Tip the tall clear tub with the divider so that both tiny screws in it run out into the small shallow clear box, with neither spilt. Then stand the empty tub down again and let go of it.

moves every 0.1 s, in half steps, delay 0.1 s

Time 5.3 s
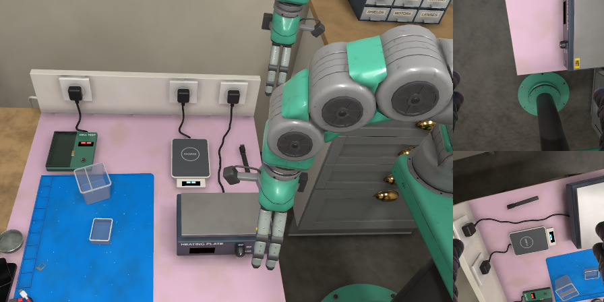C548 R542649451500600500491500400126t500425646i512574647m488574647e602563442 L531655352500600500509500600126t500575645i512426647m488426647e593574344

hold
R487504498497506504500t500506500i500495500m500495500
R467512493495516507500t500510500
R437524488490530515500t500504500i500496500m500496500
R412538483485544519500t500503500i500496500m500496500
R398550481478552518500i500496500m500496500
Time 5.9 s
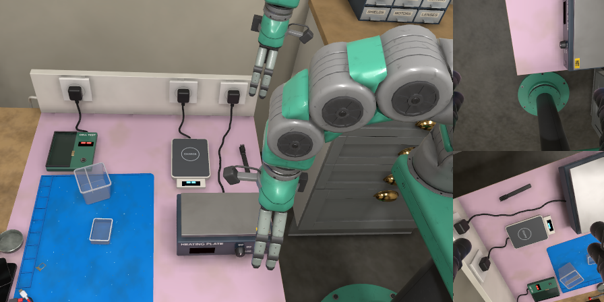C548 R533652449493600495477494403119t500432646i512568647m488568647e599565444 L531655352500600500509500600126t500575645i512426647m488426647e593574344

R392558480474552518500t500502500
R395560480473552517500t500502500
R396562482471552513500t500508501i500494501m500494501
R399566483467552510500t500499500i500499500m500499500
R403564483466552509500t500504501i500496501m500496501
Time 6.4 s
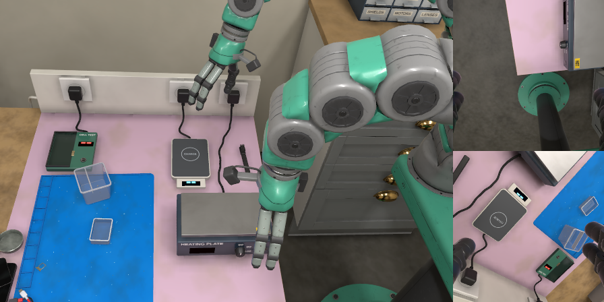C548 R505667444477595480439470427106t500438647i512562647m488562647e582577450 L531655352500600500509500600126t500575645i512426647m488426647e593574344

R408564483467552506500t500497499i500502499m500502499
R411562486467552506500
R416562485466552504500
R420560485465552502500
R425558485464552501500
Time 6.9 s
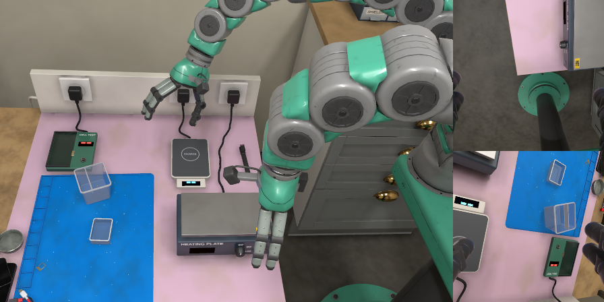C548 R482682439463587467416453472111t500435646i512563647m488563647e567593457 L531655352500600500509500600126t500575645i512426647m488426647e593574344

R430558487463550499500
R434554485462550500500
R434556487463550499500
R441554486462548497500
R443550487462548497500
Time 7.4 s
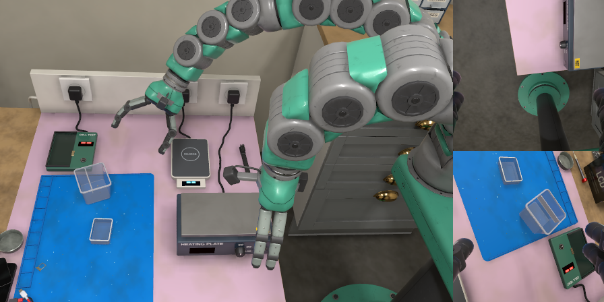C548 R464696436449576460414456525111t500435646i512564647m488564647e556610460 L531655352500600500509500600126t500575645i512426647m488426647e593574344

R451550488461548498500
R452548487461548498500
R455542487461548498500
R459540486458548497500
R464538487459544499500
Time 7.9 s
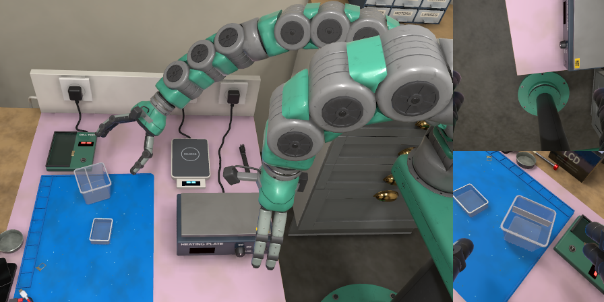C548 R451707432435564459432476570111t500435646i512564647m488564647e550626459 L531655352500600500509500600126t500575645i512426647m488426647e593574344

R471534488463538499500
R479524491470532500500
R486516494478526500500
R492510497485516501500
hold
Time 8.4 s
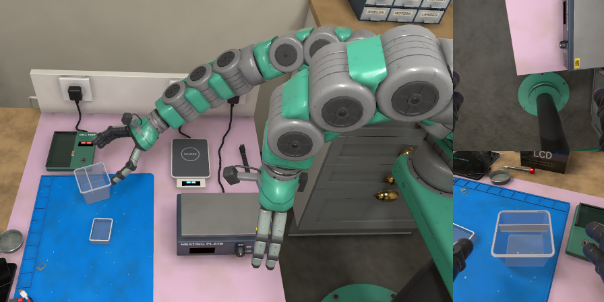C548 R445714430424554463455499589111t500435646i512564647m488564647e549639455 L531655352500600500509500600126t500575645i512426647m488426647e593574344

R499502498
hold
hold
hold
R499512494t500505500i500497500m500497500
R494526488t500510500i500491500m500491500
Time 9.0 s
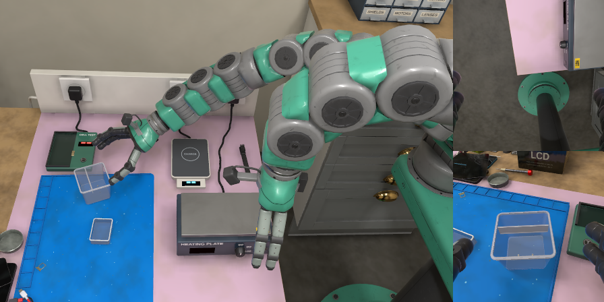C548 R445714430424553463456500590111t500435646i512563647m488563647e549640454 L531655352500600500509500600126t500575645i512426647m488426647e593574344

R486544482t500512500i500488500m500488500e479536477
R478554484i500488500m500488500e474548473
R475554486t500505500i500488500m500488500
R475546486t500504500i500488500m500488500
R479536491t500505500i500488500m500488500
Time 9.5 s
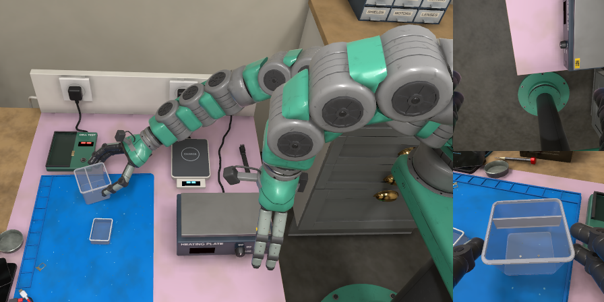C548 R440726426424553462456500590081t500448646i512547647m488547647e545650448 L532655352500600500509500600126t500575645i512426647m488426647e593574344

R485524490t500507500i500495500m500495500
R492512493t500509500i500495500m500495500
R496506497t500499500i500498500m500498500
Rt500501500i500494500m500495500
Rt500506500i500491499m500492499
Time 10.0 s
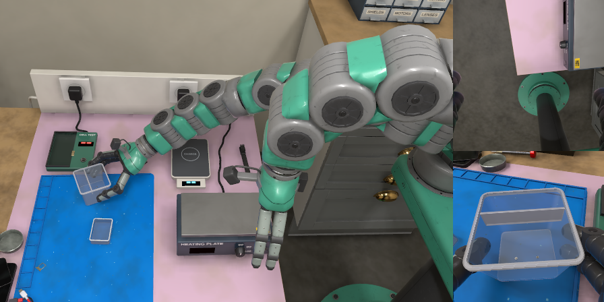C548 R438731424424553463456500590070t500452646i512540647m488539647e542657445 L531655352500600500509500600126t500575645i512426647m488426647e593574344

Rt500508500i500492499m500493499
Rt500511499i500490499m500491499
hold
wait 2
R503478496499500498500
R503456489496502497500
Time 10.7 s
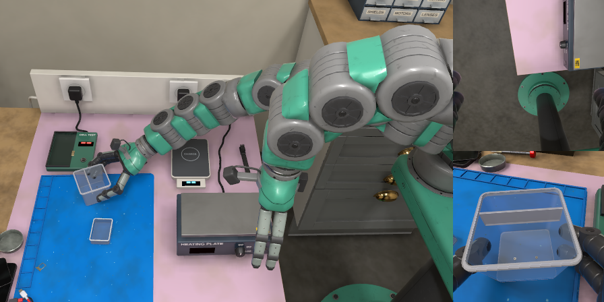C548 R438731424424553463456500590066t500453645i512538646m488536646e542657444 L531655352500600500509500600126t500575645i512426647m488426647e593574344

R505446479485510488500
R509452470475520477500
R511458465472524472500
R512466462472522472500
R514476461473522474500
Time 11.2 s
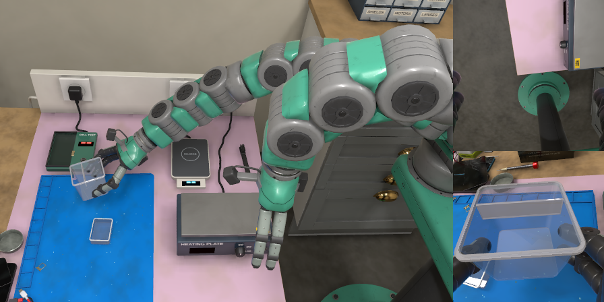C548 R440719417427558464470521593065t500454645i512537647m488535646e542642444 L531655352500600500509500600126t500575645i512426647m488426647e593574344

R515478460474520475500
R514480457475520477500
R513484460475520477500
R514488457475520477500
R514488457475520477500
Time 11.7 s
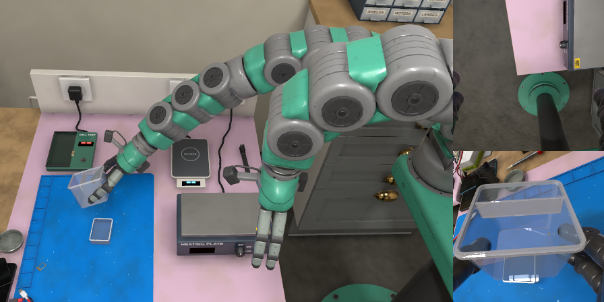C548 R443714407433564463495546589065t500454645i512537647m488535646e542633437 L531655352500600500509500600126t500575645i512426647m488426647e593574344

R514490454475520477500
R513492452472520476500
R516496449471522475500
R516498449468524474500
R518502448467524472500
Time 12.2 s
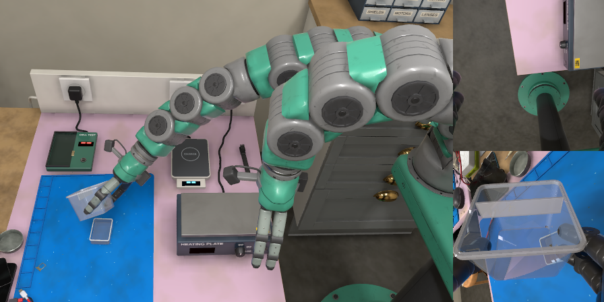C548 R447712394439568459522564574065t500454645i512537647m488535646e542630430 L531655352500600500509500600126t500575645i512426647m488426647e593574344

R516504453466526470500
R513508460465528468500
R511510465465528468500
R508512473467524472500
R504512482472522476500
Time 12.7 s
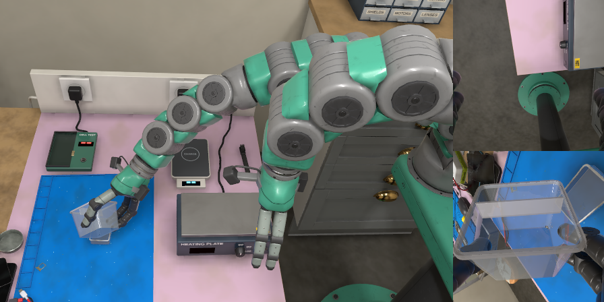C548 R451714383447570452555571544065t500454645i512537647m488535646e541631426 L531655352500600500509500600126t500575645i512426647m488426647e593574344

R501510493476518481500
R501506497484512486500
R500502500490506494500
hold
hold
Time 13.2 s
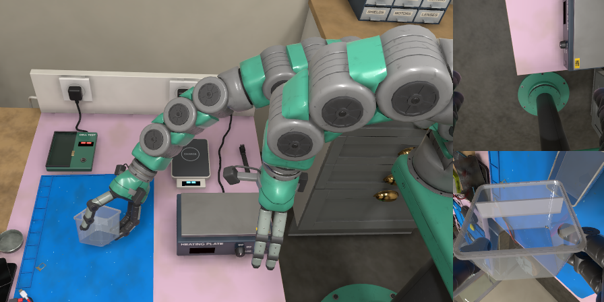C548 R452716382450569447568569526065t500454645i512537647m488535646e540634427 L531655352500600500509500600126t500575645i512426647m488426647e593574344

hold
R502504499493502499500
R502510499485506497500
R501516502478508493500
R498516505477508494500
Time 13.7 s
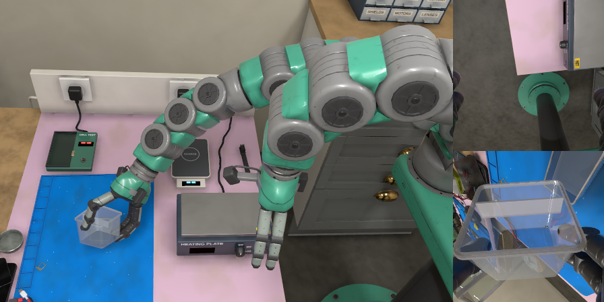C548 R452717381449566444569570519065t500454645i512537647m488535646e539636429 L531655352500600500509500600126t500575645i512426647m488426647e593574344

R497514508477506494500
R498510510479504495500
R498506510482502496500
R497502511483500498500
R497502511480498497500
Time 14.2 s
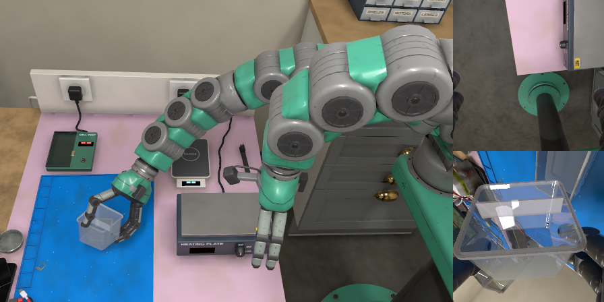C548 R451719383450557435573568503065t500454645i512537647m488535646e538642435 L531655352500600500509500600126t500575645i512426647m488426647e593574344

R498500513480500497500
R498500513482500496500
R500500509482500496500
R498502513482500496500
R498502510481500499500
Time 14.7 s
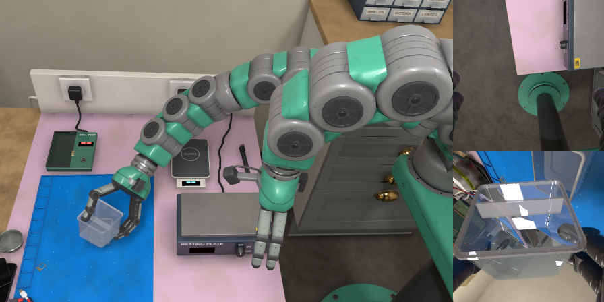C548 R451719386451547427575566493065t500454645i512537647m488535646e536649441 L531655352500600500509500600126t500575645i512426647m488426647e593574344

R498502510481500499500
R498500510480500497500
R498500513482500496500
R497498511482500496500
R497498511483500498500
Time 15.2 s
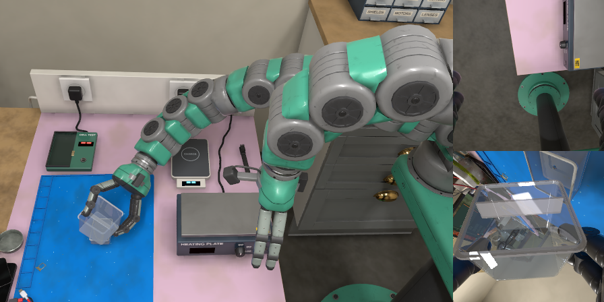C548 R450719388453537420577561482065t500454645i512537647m488535646e535656446 L531655352500600500509500600126t500575645i512426647m488426647e593574344

R498500513483500498500
R499504512483500498500
R500504509485498497500
R498502505490498498500
R499498503496500500500
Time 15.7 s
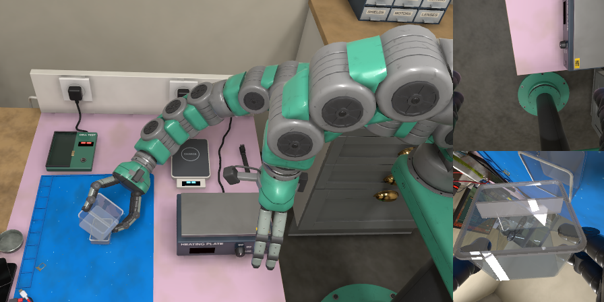C548 R450719391454527415579556475065t500454645i512537647m488535646e535664450 L531655352500600500509500600126t500575645i512426647m488426647e593574344

hold
hold
R500498500501500502500
R500494500508496507500
R498486501516492514500
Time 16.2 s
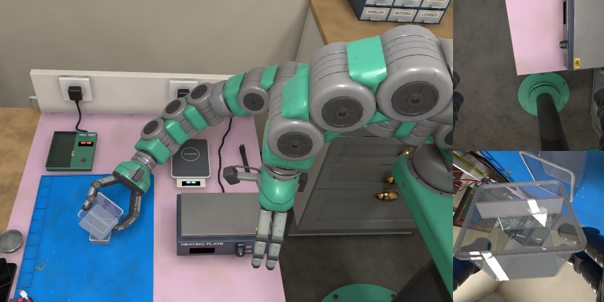C548 R450719391454526415578557475065t500454645i512537647m488535646e535665450 L531655352500600500509500600126t500575645i512426647m488426647e593574344

R496478505526486525500
R495472507536480533500
R495472512541478539500
R493476517542478541500
R493484522541480539500
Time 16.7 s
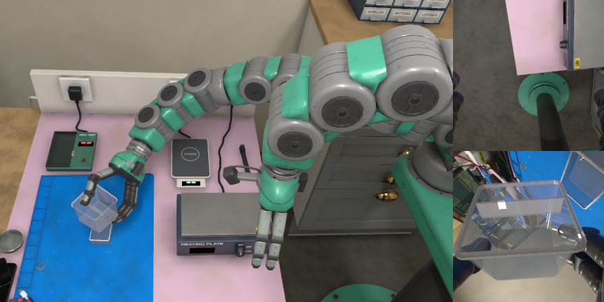C548 R449713393458538417561579505065t500454645i512537647m488535646e534657450 L531655352500600500509500600126t500575645i512426647m488426647e593574344

R491488525541480539500
R490490528540482542500
R489492531540482542500
R492494531540482542500
R490498532540484542500
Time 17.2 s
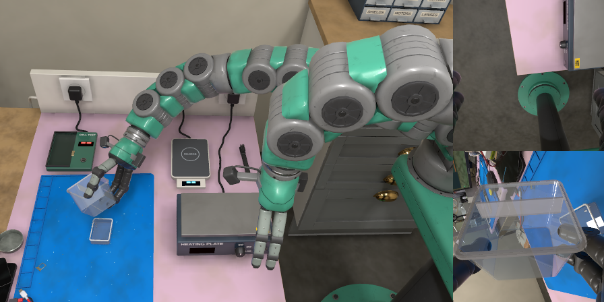C548 R446710400455550426526586543065t500454645i512537647m488535646e535649450 L531655352500600500509500600126t500575645i512426647m488426647e593574344

R488504533540486542500
R489510535540486542500
R491514534540486542500
R489516535540488542500e513488500
R491520530539490540500
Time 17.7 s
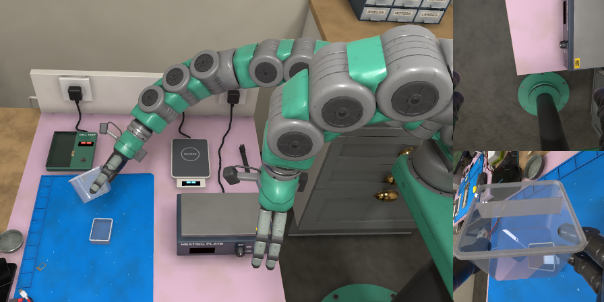C548 R443713409444555438488569572065t500454645i512537647m488535646e538644450 L531655352500600500509500600126t500575645i512426647m488426647e593574344

R491522530538492539500
R491524523537492537500
R491526525537494537500
R492532520537494537500 L500500500
R492538520537494537500
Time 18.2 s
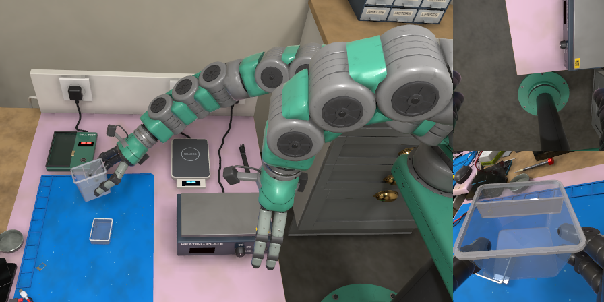C548 R441719417430552451464534587065t500454645i512537647m488535646e542647448 L531655352500600500509500600126t500575645i512426647m488426647e593574344

R494548519538496534500e524564460
R495554516535498532500e520568460
R498550510522500520500e510556472
R500540504509500509500e503540485 L500500500
R498524501e500526491
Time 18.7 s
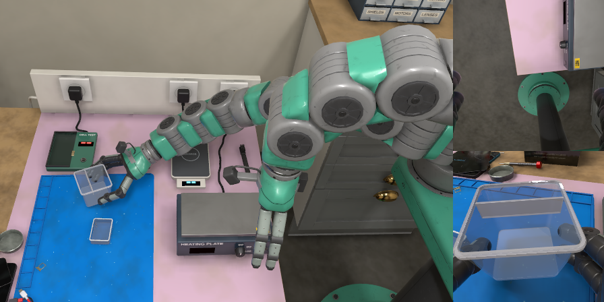C548 R439730421420545461457501590065t500454645i512537647m488535646e547662440 L532655352500600500509500600126t500575645i512426647m488426647e593574344

R499518498501500502500e498518492
Re500510496
hold
R500500500 L500500500
hold
Rt500507500i500494499m500495499
Rt500502500i500498500m500498500
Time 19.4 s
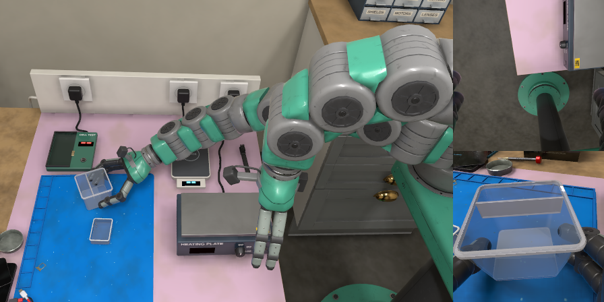C548 R439733421419545461457500590065t500454645i512537647m488535646e546666439 L531655352500600500509500600126t500575645i512426647m488426647e593574344

R501500502t500499500i500501500m500501500e497494508
Rt500499500i500501500m500501500
Rt500499500i500502500m500502500
Rt500498500i500502500m500503500
Rt500495500i500508500m500507500
Rt500490500i500514500m500515500
